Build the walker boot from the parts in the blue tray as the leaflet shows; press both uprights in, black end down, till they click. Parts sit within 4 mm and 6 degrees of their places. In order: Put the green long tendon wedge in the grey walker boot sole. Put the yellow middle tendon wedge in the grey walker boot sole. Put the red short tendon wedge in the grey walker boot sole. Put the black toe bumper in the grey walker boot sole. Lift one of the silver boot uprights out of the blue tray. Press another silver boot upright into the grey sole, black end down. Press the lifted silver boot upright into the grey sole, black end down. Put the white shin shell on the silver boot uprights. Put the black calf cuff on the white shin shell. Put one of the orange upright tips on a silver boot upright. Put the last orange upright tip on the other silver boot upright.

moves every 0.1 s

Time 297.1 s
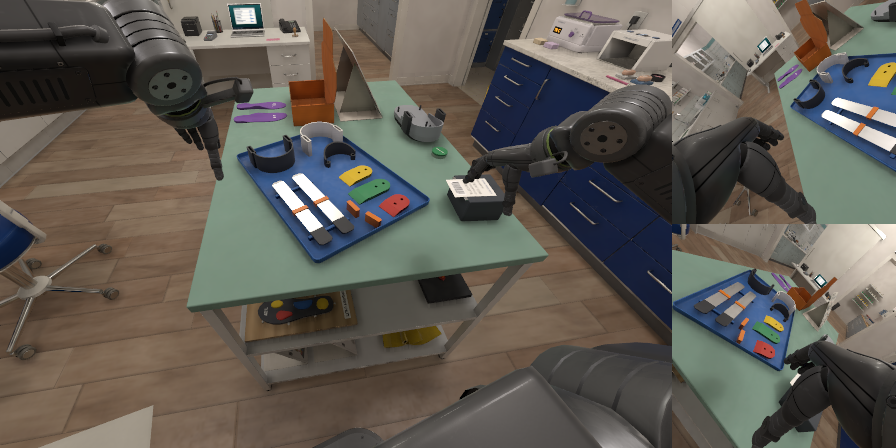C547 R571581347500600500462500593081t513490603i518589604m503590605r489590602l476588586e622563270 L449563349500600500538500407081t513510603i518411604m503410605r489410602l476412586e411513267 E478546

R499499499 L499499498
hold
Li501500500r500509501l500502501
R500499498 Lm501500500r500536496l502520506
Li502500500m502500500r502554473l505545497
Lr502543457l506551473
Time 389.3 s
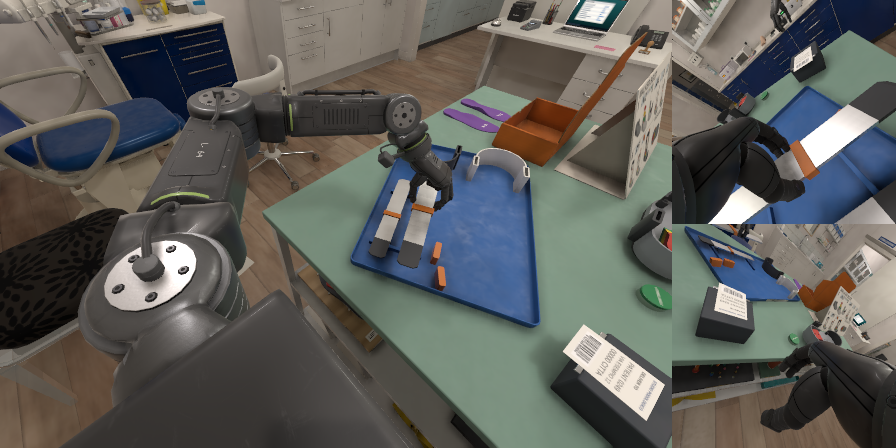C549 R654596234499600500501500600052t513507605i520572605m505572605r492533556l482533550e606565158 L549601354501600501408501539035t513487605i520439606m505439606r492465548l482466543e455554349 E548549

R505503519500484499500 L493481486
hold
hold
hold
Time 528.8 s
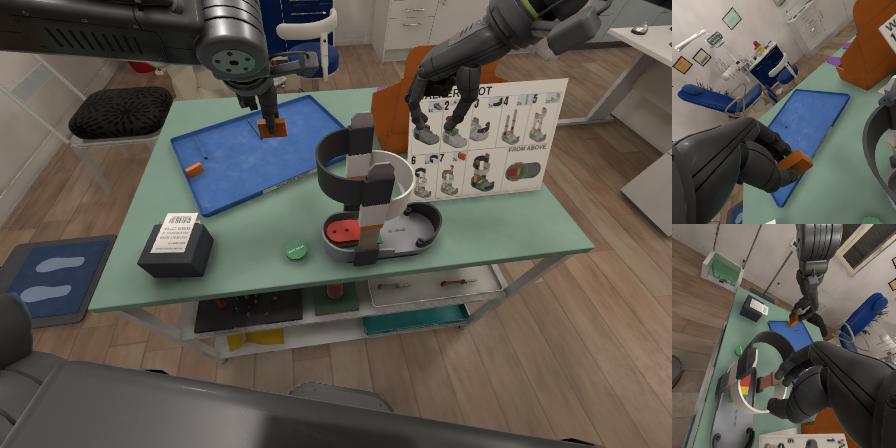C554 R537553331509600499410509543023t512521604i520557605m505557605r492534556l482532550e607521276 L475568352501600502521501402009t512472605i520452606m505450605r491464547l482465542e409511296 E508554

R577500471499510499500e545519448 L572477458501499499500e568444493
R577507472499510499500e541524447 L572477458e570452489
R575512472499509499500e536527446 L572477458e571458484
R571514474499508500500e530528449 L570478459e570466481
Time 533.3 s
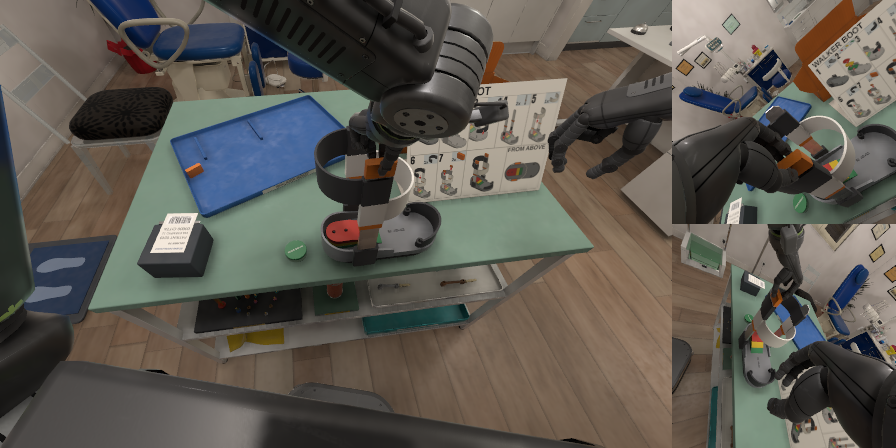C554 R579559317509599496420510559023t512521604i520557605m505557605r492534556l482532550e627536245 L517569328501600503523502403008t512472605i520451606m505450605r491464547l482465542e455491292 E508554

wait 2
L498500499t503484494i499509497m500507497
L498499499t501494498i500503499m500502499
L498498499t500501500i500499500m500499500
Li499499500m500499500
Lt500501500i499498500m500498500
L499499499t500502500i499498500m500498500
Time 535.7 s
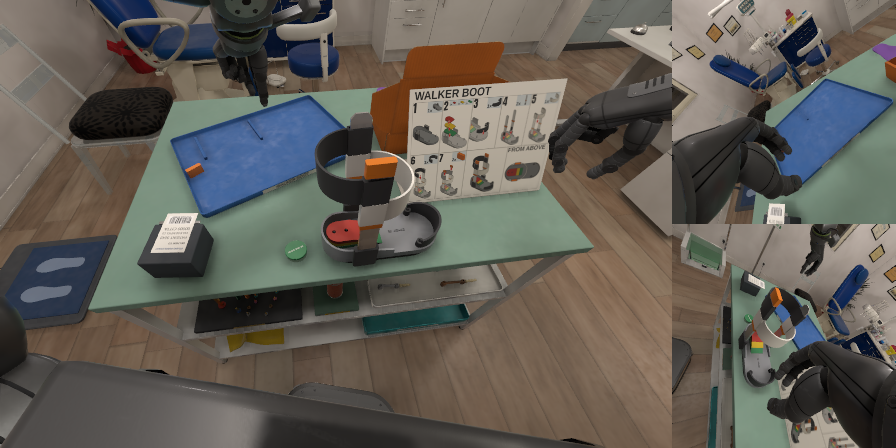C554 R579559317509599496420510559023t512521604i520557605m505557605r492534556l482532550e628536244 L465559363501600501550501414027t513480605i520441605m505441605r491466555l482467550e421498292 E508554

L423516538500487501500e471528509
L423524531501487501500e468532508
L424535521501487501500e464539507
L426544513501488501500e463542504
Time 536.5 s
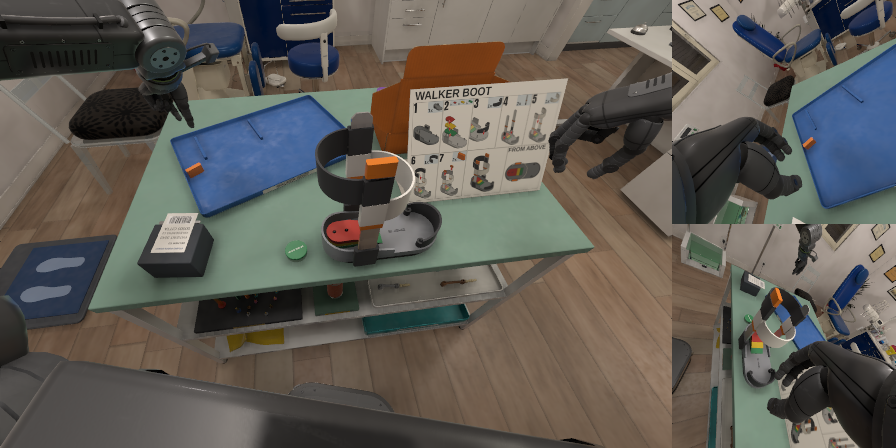C554 R579559317509599496420510559023t512521604i520557605m505557605r492534556l482532550e628536244 L419583376501600501571500430027t513480605i520441605m505441605r491466555l482467550e399522294 E508554

L434558497500489501500e474550494
L434558497500489501500e479548494
L434558497501489501500e484544495
L435558497501489501500e490540498
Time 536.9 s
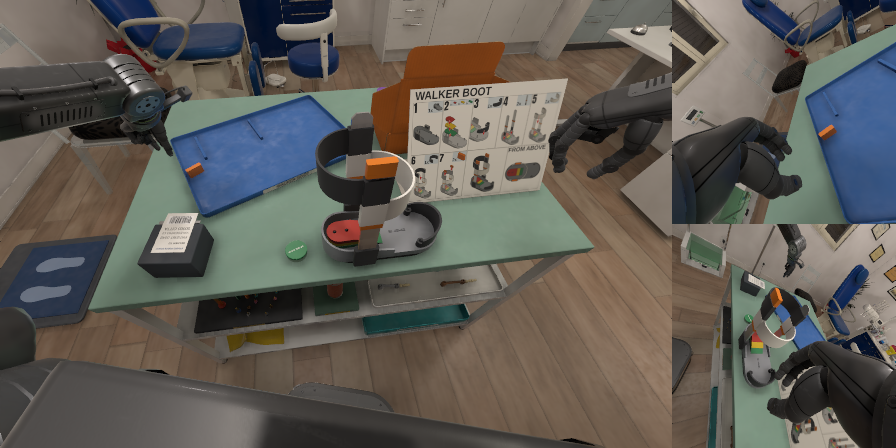C554 R579559317509599496420510559023t512521604i520557605m505557605r492534556l482532550e628536244 L398602376500600500579500439027t513480605i520441605m505441605r491466555l482467550e391538292 E508554

L438555497501489501500e494535498
L443551497500490501500e499533503
L454541498501492500500
L466531498501494500500
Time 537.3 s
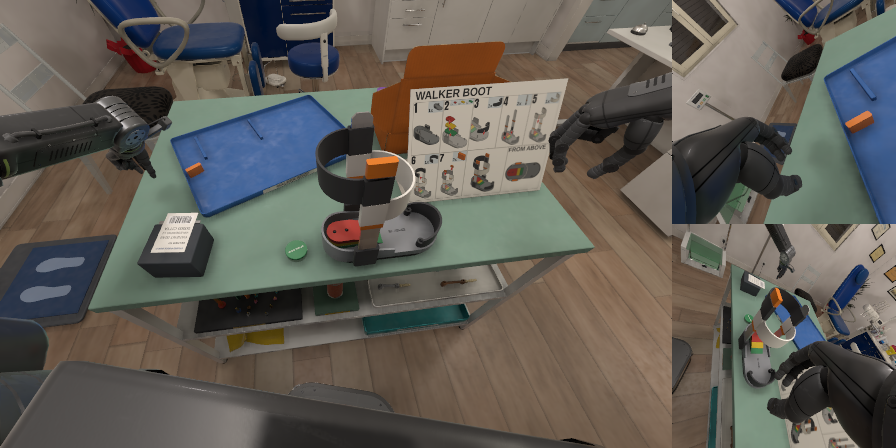C554 R579559317509599496420510559023t512521604i520557605m505557605r492534556l482532550e628536244 L380618375500600500586500448027t513480605i520441605m505441605r491466555l482467550e390548292 E508554

L480518499
hold
L497502499
hold
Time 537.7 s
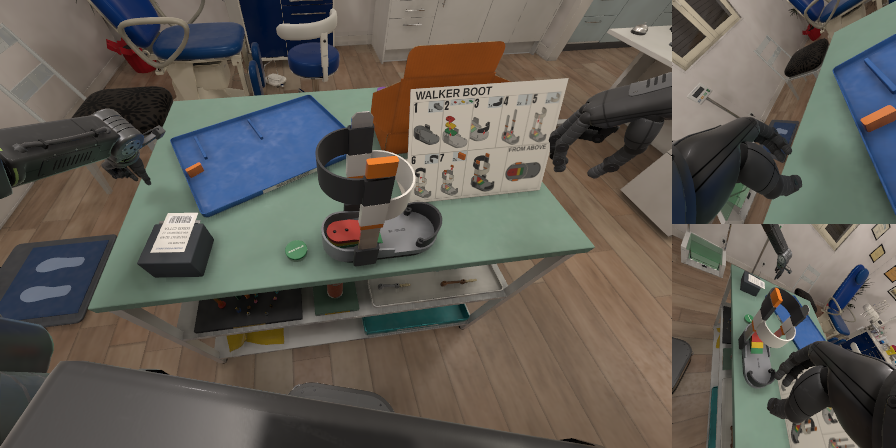C554 R579559317509599496420510559023t512521604i520557605m505557605r492534556l482532550e628536244 L374623375500600500587500451027t513480605i520441605m505441605r491466555l482467550e390550292 E508554

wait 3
L502499499
L503499499
hold
hold
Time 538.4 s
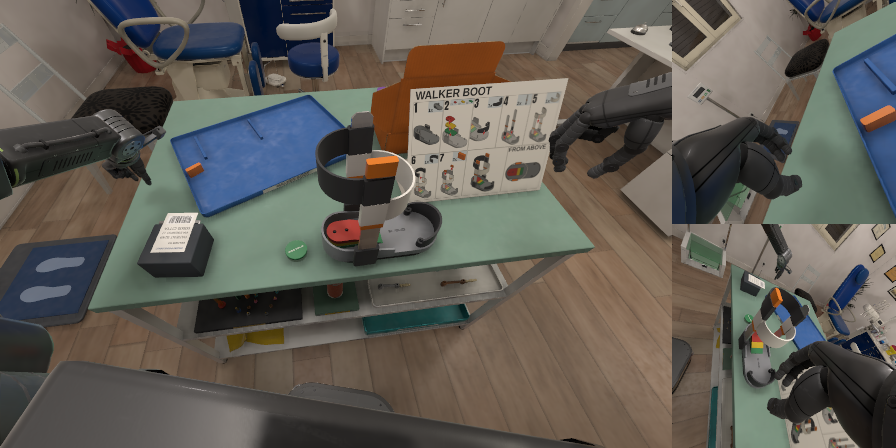C554 R579559317509599496420510559023t512521604i520557605m505557605r492534556l482532550e628536244 L375623375500600501587500451027t513480605i520441605m505441605r491466555l482467550e390550292 E508554

hold
hold
B500503496
B500513484
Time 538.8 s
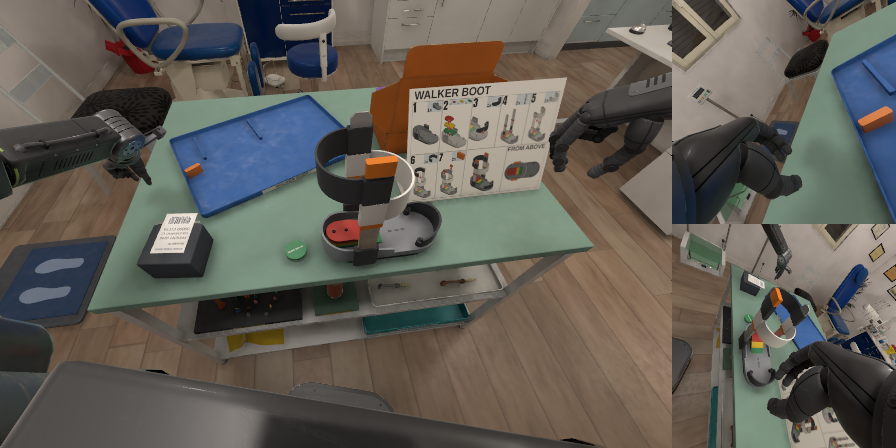C554 R579559317509599496420510559023t512521604i520557605m505557605r492534556l482532550e628536245 L375623375500600501587501451027t513480605i520441605m505441605r491466555l482467550e390550292 E508554

B500528467
B500541452
B501548443
B501550442
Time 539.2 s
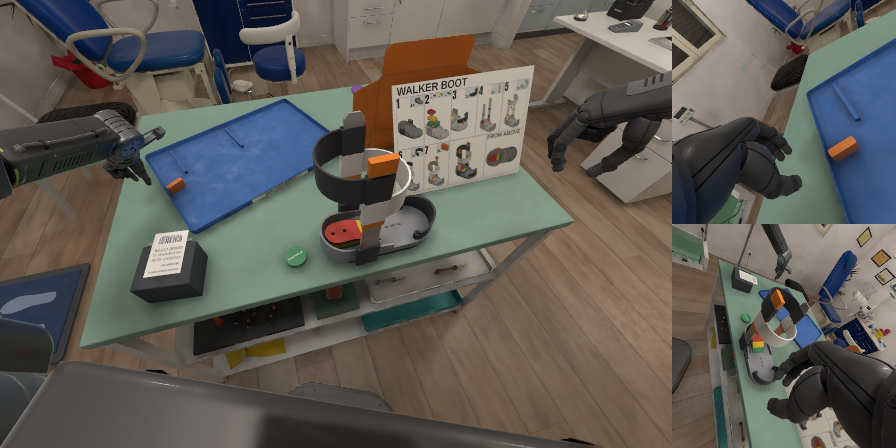C554 R579559317509599496420510559023t512521604i520557605m505557605r492534556l482532550e630536248 L375623375500600501587500451027t513480605i520441605m505441605r491466555l482467550e391551290 E508554

B500545448
B500534460
B500518476
L505496498500500501500
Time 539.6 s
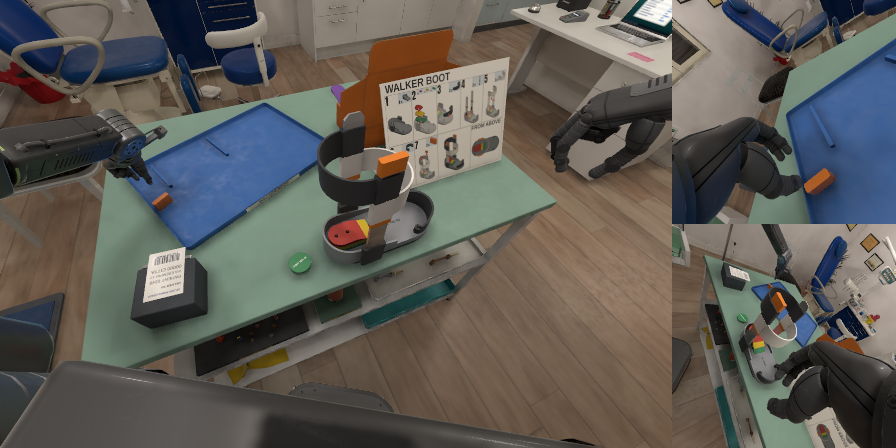C554 R580559317510599496420510559023t512521604i520557605m505557605r492534556l482532550e630536244 L376624375500600500587500451027t513480605i520441605m505441605r491466555l482467550e392550292 E508554

hold
hold
hold
hold
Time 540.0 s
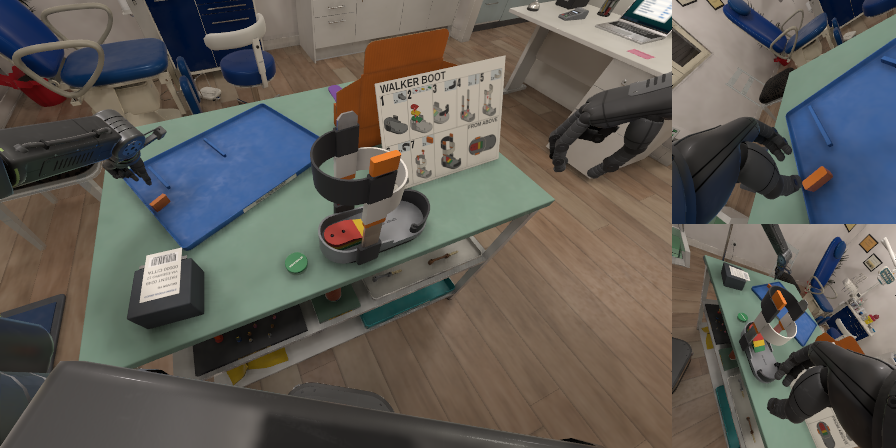C554 R579559317509599496420510559023t512521604i520557605m505557605r492534556l482532550e627536245 L375623375499600500587501451027t513480605i520441605m505441605r491466555l482467550e390550292 E508554

hold
hold
hold
L500509498t500501500
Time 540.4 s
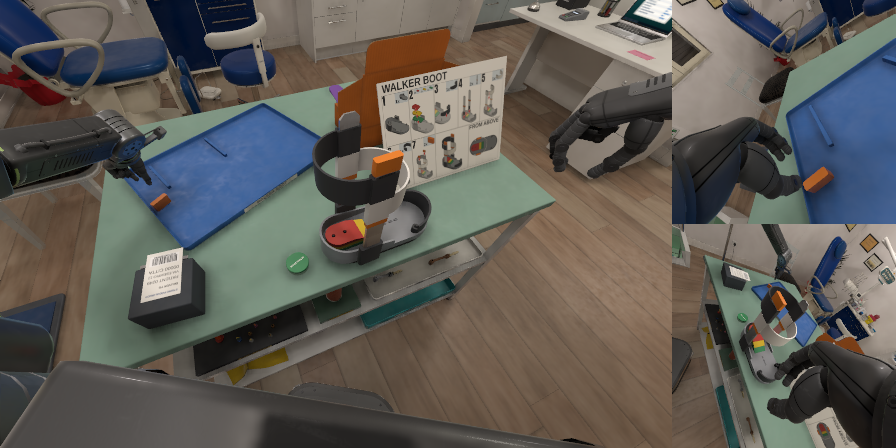C554 R579559317509599496420510559023t512521604i520557605m505557605r492534556l482532550e628536244 L375623375500600500587501451027t513480605i520441605m505441605r491466555l482467550e390550292 E508554

L497520499
L496528499
L497528499
L499519499
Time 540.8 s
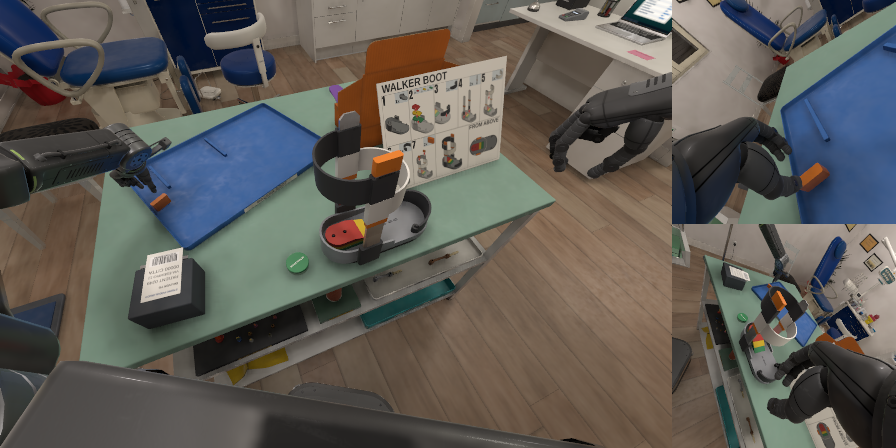C554 R579559317509599496420510559023t512521604i520557605m505557605r492534556l482532550e628536244 L374632375500600500587500451028t513481605i520441605m505441605r491466555l482467550e392554294 E508554

hold
hold
hold
L500500498
hold
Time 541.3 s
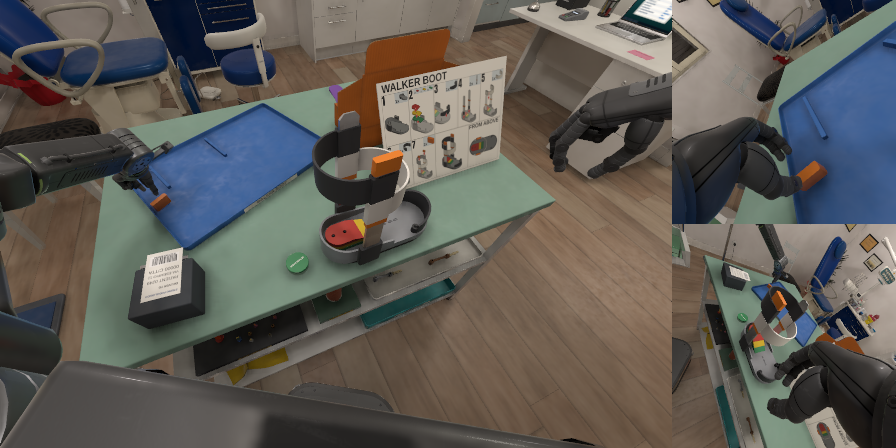C554 R579559317509599496420510559023t512521604i520557605m505557605r492534556l482532550e628536244 L374633375500600500587501451028t513481605i520441605m505441605r491466555l482467550e392555295 E508554

hold
hold
L501507499
L501515499
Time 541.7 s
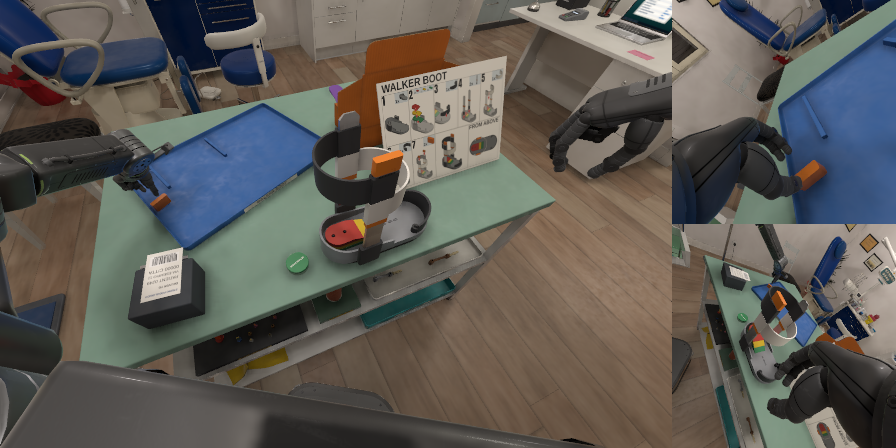C554 R579559317509599496420510559023t512521604i520557605m505557605r492534556l482532550e628536244 L374634375500600500587501451028t513481605i520441605m505441605r491466555l482467550e393555295 E508554

L501522499
L501524499
L501523499
L501520498
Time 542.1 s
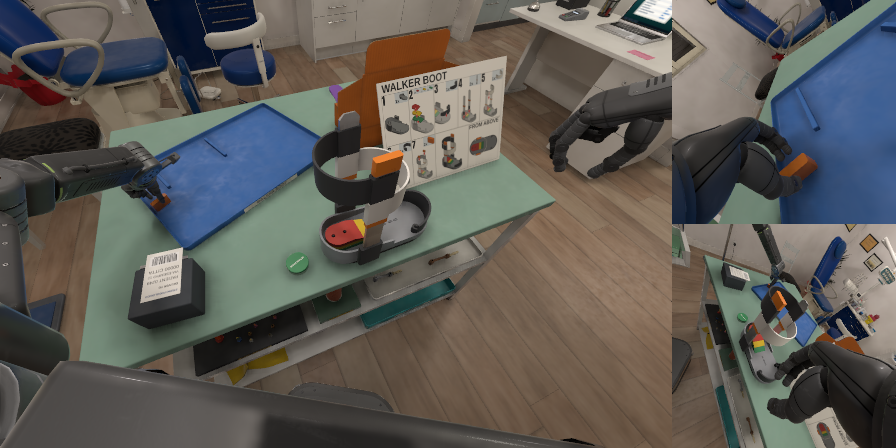C554 R579559317509599496420510559023t512521604i520557605m505557605r492534556l482532550e628536244 L374642375500600500587500451028t513481605i520441605m505441605r491466555l482467550e395559297 E508554

L501513498
L500506498
hold
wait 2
Lt500494500i500504500m500505500
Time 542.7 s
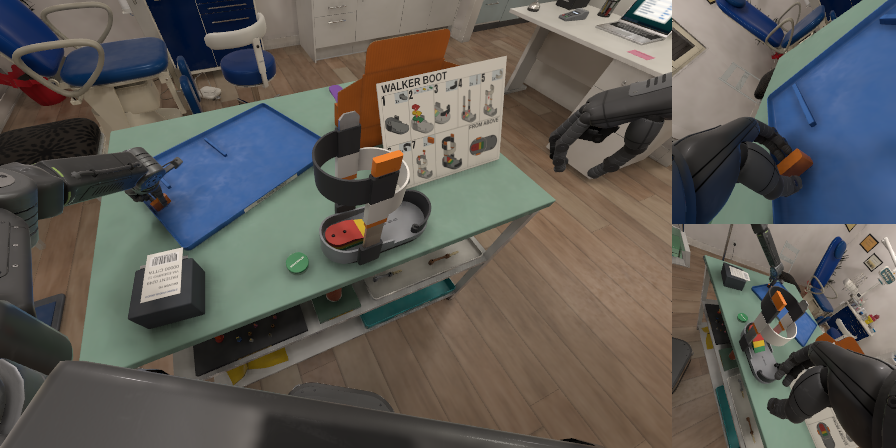C554 R579559317509599496420510559023t512521604i520557605m505557605r492534556l482532550e628536244 L374645375500600500587501451028t513481605i520441605m505441605r491466555l482467550e396561298 E508554

hold
Lt500494500i500504500m500505500
Lt500495500i500504500m500506500
Lt500495500i500504500m500505500
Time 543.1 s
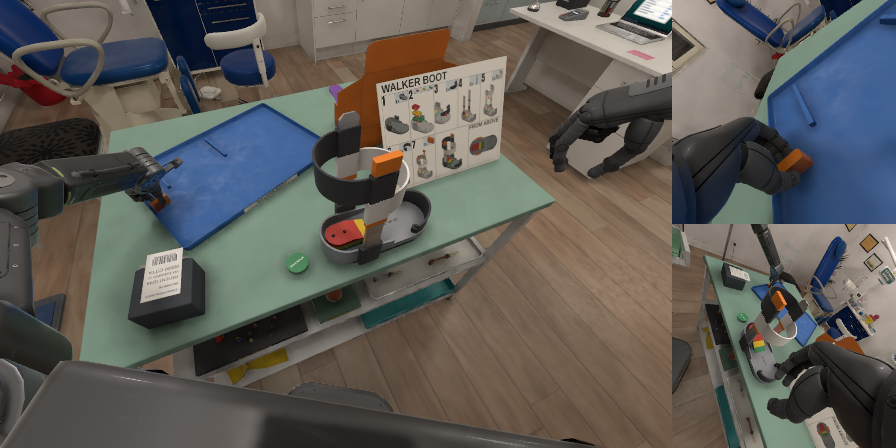C554 R579559317509599496420510559023t512521604i520557605m505557605r492534556l482532550e628536244 L374645375500600500587501451016t513474605i520445605m505447606r491466555l482467550e396561298 E508554

L500499499500500499500t500495500i500504500m500506500
Lt500500499i500505500m500501499
Lt500500499i500505500
Lt500490497i500502499m500505498
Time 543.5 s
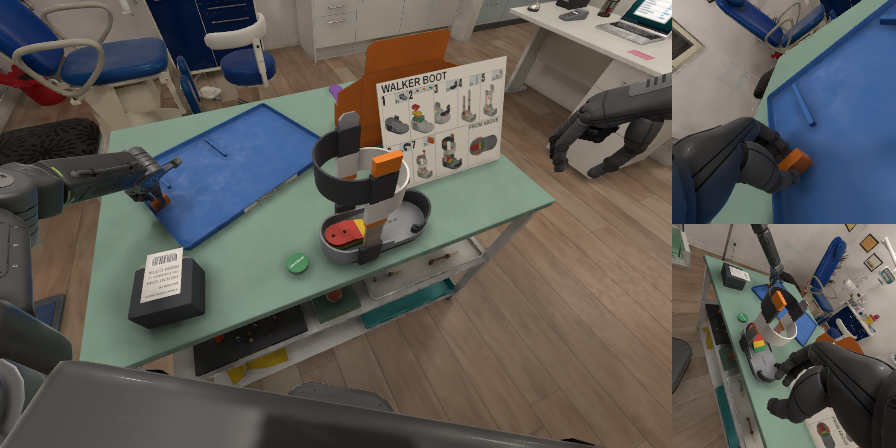C554 R579559317509599496420510559023t512521604i520557605m505557605r492534556l482532550e628536244 L374644375500600500587500451012t513474605i520450606m505449605r491466555l482467550e396561298 E508554

Lt502481494i499504498m500509497r500500497l500500498
Lt503475491i499507497m499511496
Lt502478492i498509497m499512495l501500498
Lm499512494r500500498l501499498
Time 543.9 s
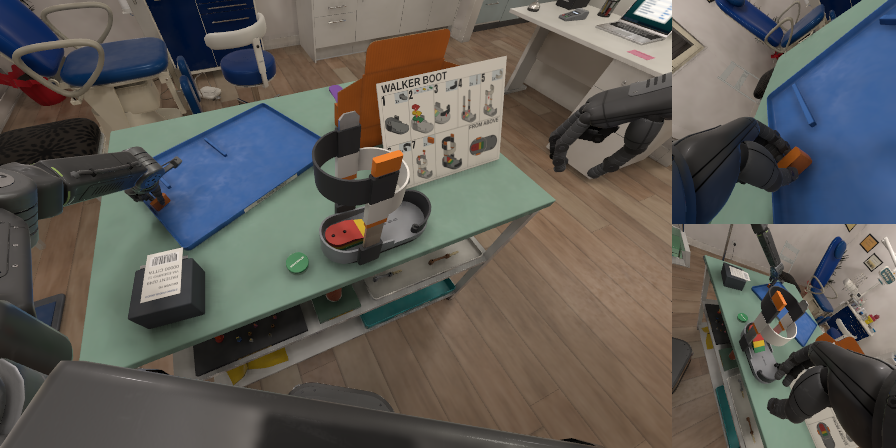C554 R579559317509599496420510559023t512521604i520557605m505557605r492534556l482532550e628536244 L374644375500600500587500451009t513471604i520449605m505450606r491466553l482467548e396561298 E508554

Li498510496r500500498
Li499510496r500500498l500500498
hold
Lr500500498l500500498
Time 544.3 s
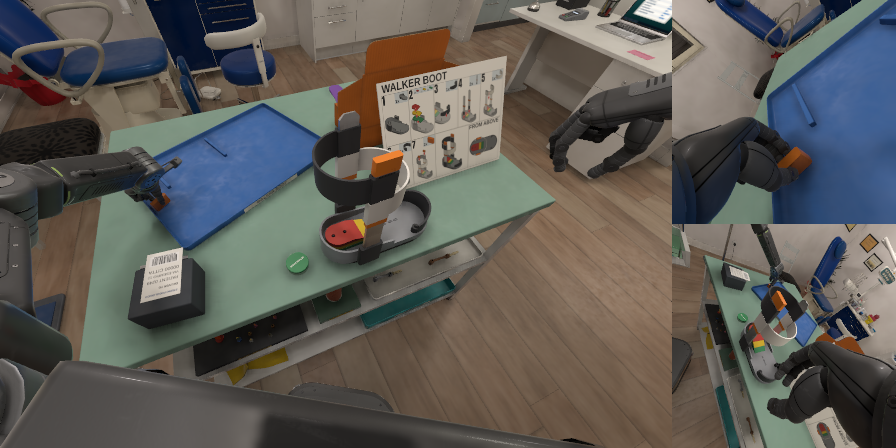C554 R579559317509599496420510559023t512521604i520557605m505557605r492534556l482532550e628536244 L374644375500600500587500451009t513471605i520449605m505450605r492466551l482467546e396561298 E508554

hold
hold
Li499509497r500499498l500499499
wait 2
L501492499
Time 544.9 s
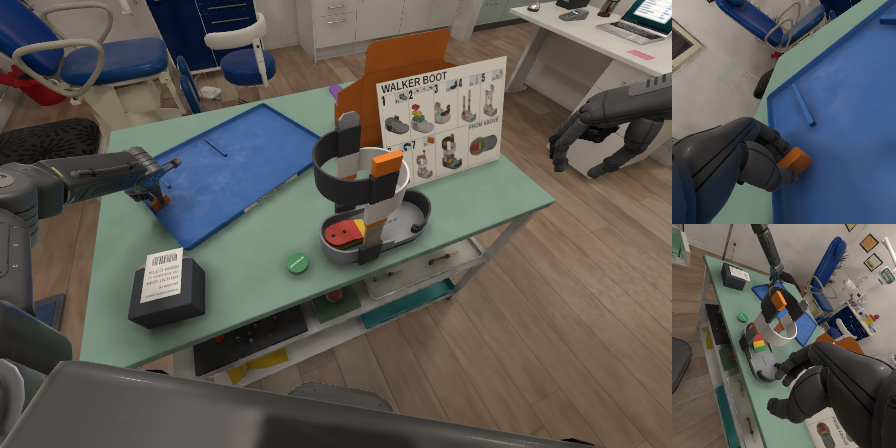C554 R579559317509599496420510559023t512521604i520557605m505557605r492534556l482532550e628536244 L374644375500600500587500451009t513471605i520449605m505450606r492465548l482466544e396561298 E508554

L502481499e496487498
L511469502500501500500
L525459505500504500500
L541453510500506500500
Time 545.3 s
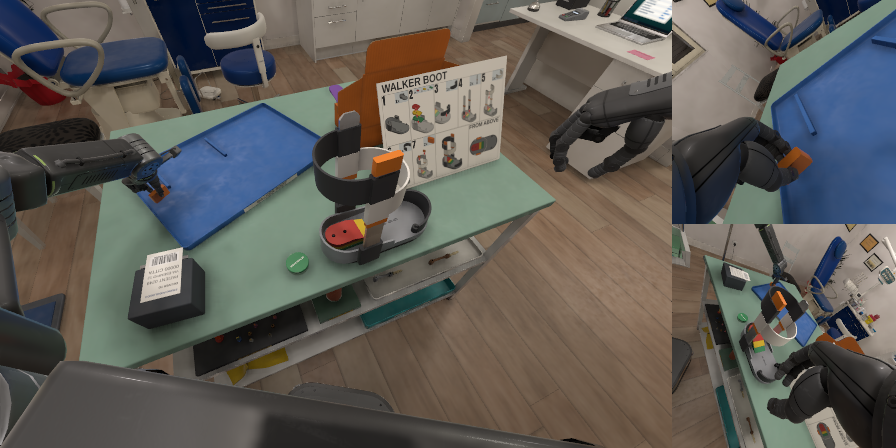C554 R579559317509599496420510559023t512521604i520557605m505557605r492534556l482532550e628536244 L379635376500600500586500449009t513471605i520449605m505450606r492465548l482466544e394556296 E508554

L553450513500508500500
L561449515500509500500
L564448516500509500500e513475512
L566448516500509500500
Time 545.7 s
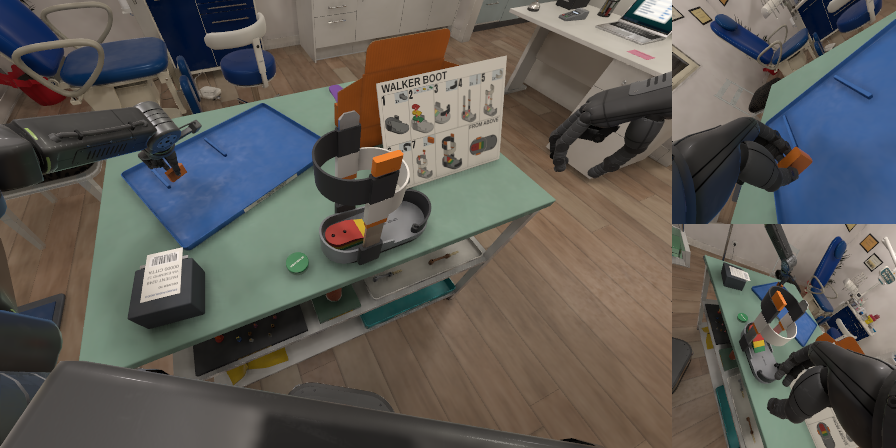C554 R579559317509599496420510559023t512521604i520557605m505557605r492534556l482532550e628536244 L397619381500600501581500441009t513471605i520449605m505450606r492465548l482466544e395549298 E508554

L566448517500509500500
L566448516500510500500
L566449516499510500500
L566449514499510500500e530478519
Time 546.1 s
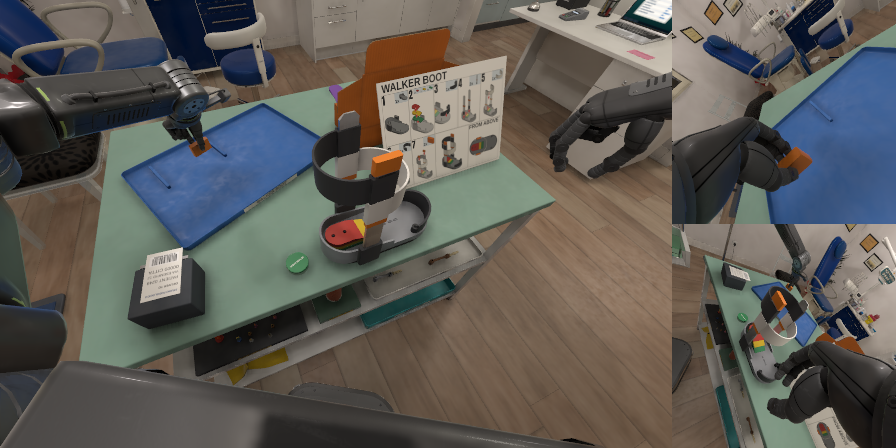C554 R579559317509599496420510559023t512521604i520557605m505557605r492534556l482532550e628536244 L418603387500600501574501433009t513471605i520449605m505450606r492465548l482466544e402542303 E508554

L567450510500509500500e534471518
L568451504500509500500e535466515
L570453497500510500500e536462511
L570455489500510500500e536459507
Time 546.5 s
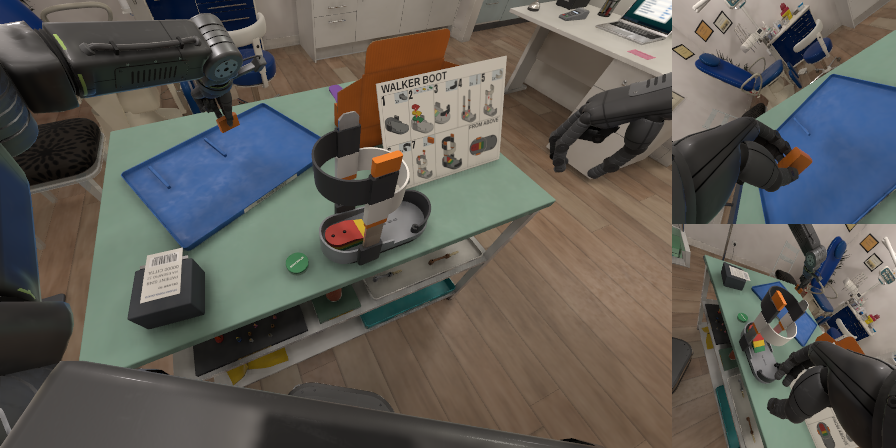C554 R579559317509599496420510559023t512521604i520557605m505557605r492534556l482532550e628536244 L440588389500600500567501426009t513471605i520449605m505450606r492465548l482466544e412532308 E508554

L570458481500510500500e534460503
L569461474500510500500m499513494r500499499l500499499e534458499
L569463469500510500500e536458496
L568465467500509500500e538459493
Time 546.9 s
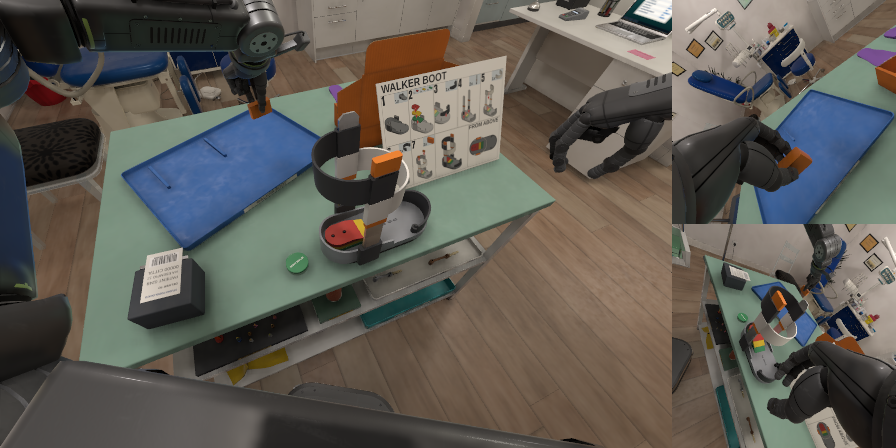C554 R579559317509599496420510559023t512521604i520557605m505557605r492534556l482532550e628536244 L463575381499600501558501419009t513471605i520449605m505450606r492464547l482465543e422519308 E508554

L569465466499509500500e543459490
L569465466499509500500e543463489
L569465465499509499500e547464486
L567466466499509499500e545470486
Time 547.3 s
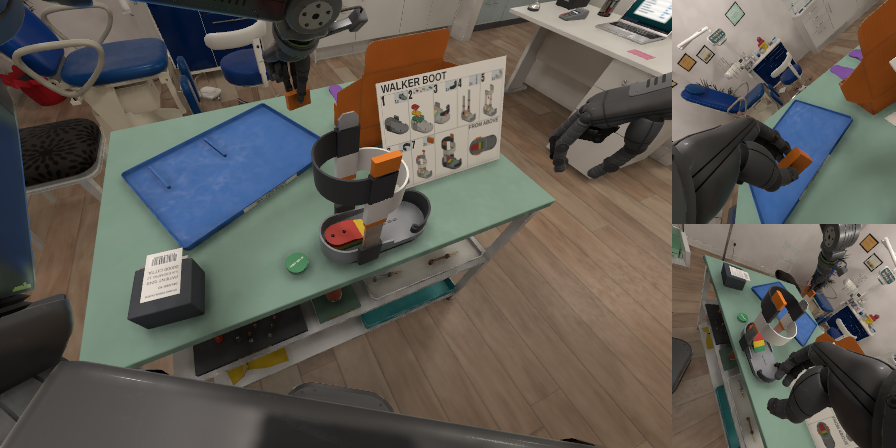C554 R579559317509599496420510559023t512521604i520557605m505557605r492534556l482532550e627536244 L485564371499600501550501413009t513471605i520449605m505450606r492464547l482465543e436506305 E508554

L565468466500509499500e543477487
L558473470500508500500e537485490
L547481476500507500500e530492494
L532492483e521497498
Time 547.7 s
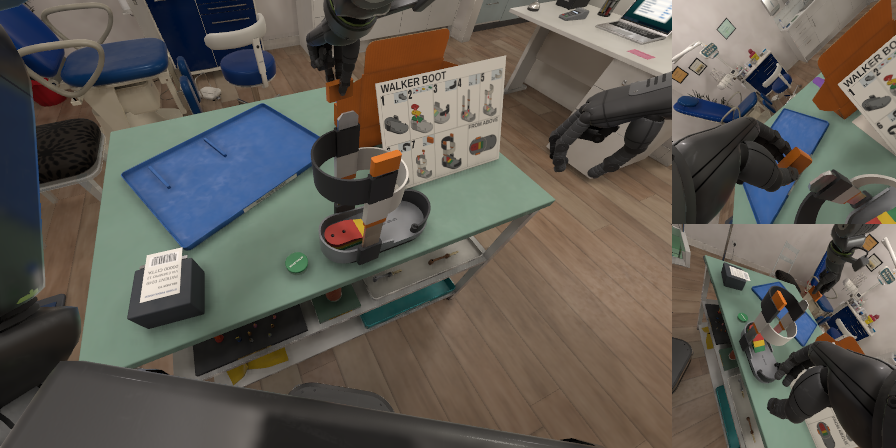C554 R579559317509599496420510559023t512521604i520557605m505557605r492534556l482532550e627536245 L503556363499600501542501409009t513471605i520449605m505450606r492464547l482465543e448499301 E508554

L517505490e512501501
L507510495
L501509497499501499500
hold
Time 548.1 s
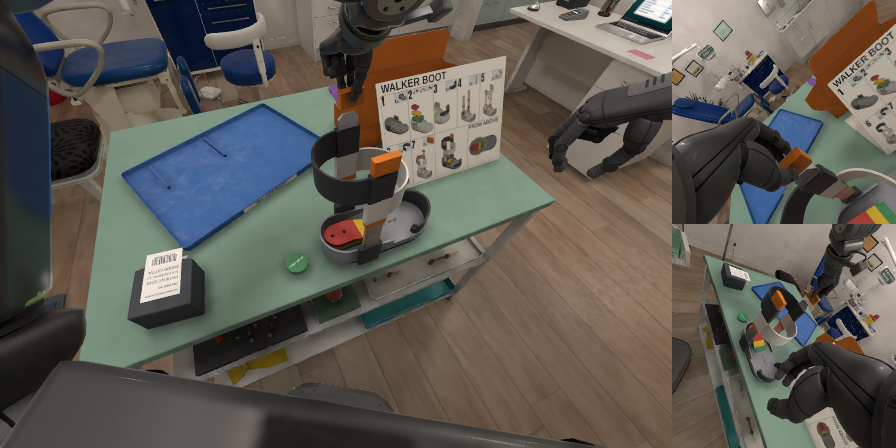C554 R579559317509599496420510559023t512521604i520557605m505557605r492534556l482532550e627536244 L506559361499600500541501409009t513471605i520449605m505450606r492464547l482465543e451499301 E508554

hold
hold
hold
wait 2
Lt502480492m499513492
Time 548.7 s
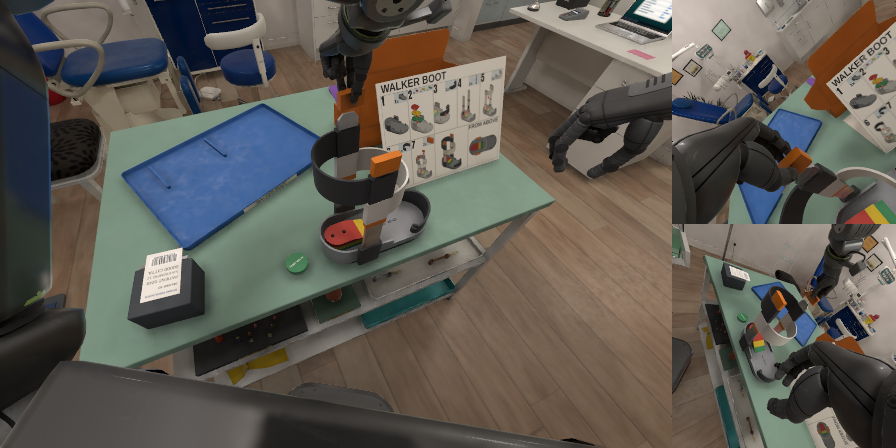C554 R579559317509599496420510559023t512521604i520557605m505557605r492534556l482532550e627536244 L506559361500600500541500409009t513471605i520449605m505450606r492464547l482465543e451500301 E508554

L497499500
hold
hold
L498500499
Lm500511495
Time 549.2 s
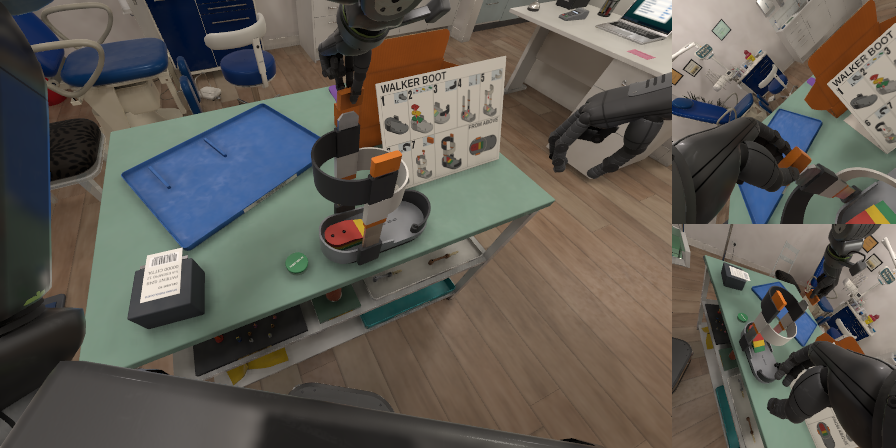C554 R579559317509599496420510559023t512521604i520557605m505557605r492534556l482532550e627536244 L506559361500600500541500409009t514471605i520449605m504452604r492464547l482465543e450500301 E508554

hold
hold
L497500499501504499500
L497501499500508498500
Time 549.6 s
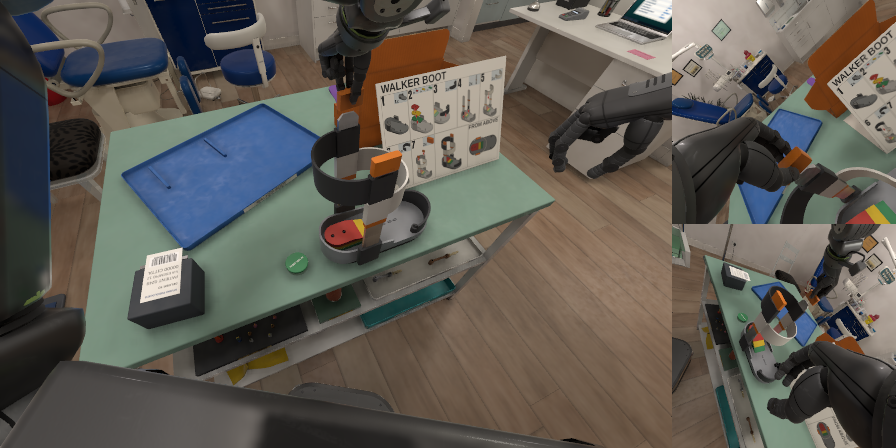C554 R579559317509599496420510559023t512521604i520557605m505557605r492534556l482532550e627536244 L506559361500600500540500408009t514471605i520449605m505451605r492464547l482465543e450500301 E508554

L496502499500510497500
L496504499500510496500t500479492m499512494
L497503498500508497500
hold
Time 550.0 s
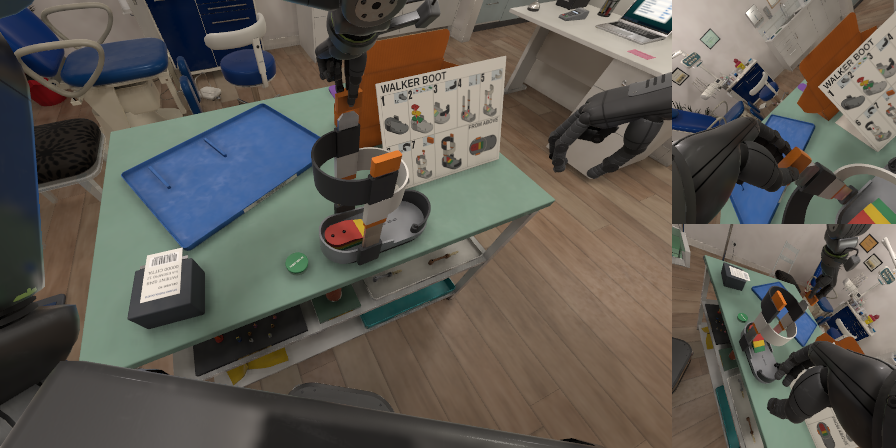C554 R579559317509599496420510559023t512521604i520557605m505557605r492534556l482532550e627536244 L505560361503600500530499405009t514471605i520449605m504451605r492464547l482465543e445500302 E508554

hold
L499500499
hold
hold
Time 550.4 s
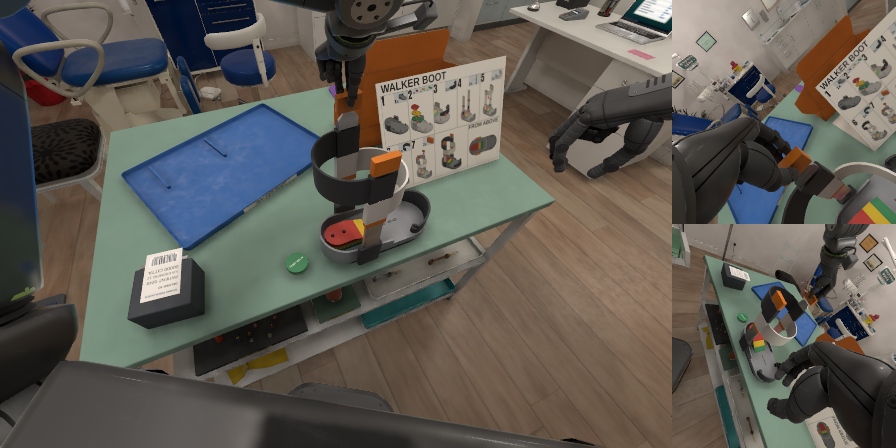C554 R579559317509599496420510559023t512521604i520557605m505557605r492534556l482532550e627536244 L505561361504600500528499404009t514471605i520449605m504451605r492464547l482465543e444501302 E508554

L498503500500499500500
L498507500
L499510500500499501500
L499510499
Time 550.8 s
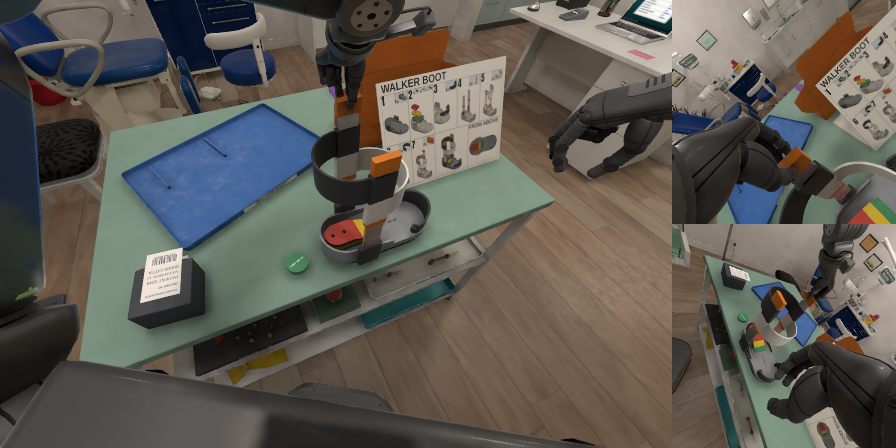C554 R579559317509599496420510559023t512521604i520557605m505557605r492534556l482532550e627536244 L505563361503600500529499404009t514471605i520449605m504451605r492464547l482465543e445501302 E508554

L499507499t499479492
hold
hold
L498500499
hold
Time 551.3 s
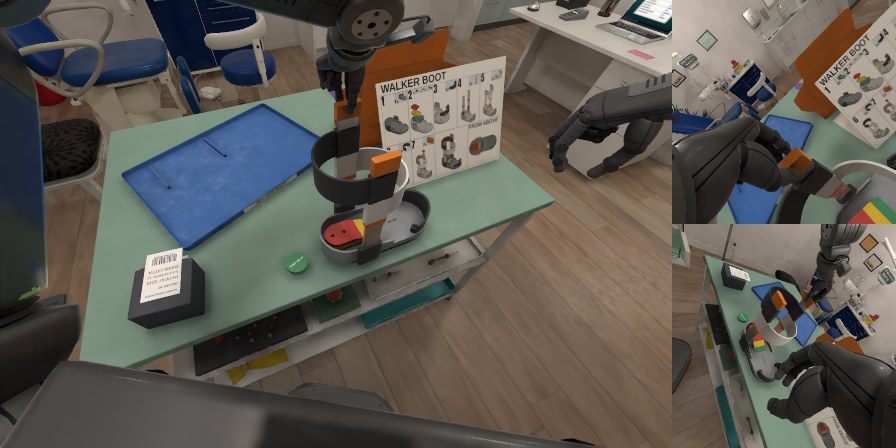C554 R579559317509599496420510559023t512521604i520557605m505557605r492534556l482532550e627536245 L505564361503600500529499404009t513472605i520450605m504451605r492464547l482465543e445502303 E508554

hold
L498504499
L498509499
L498513499e503503503
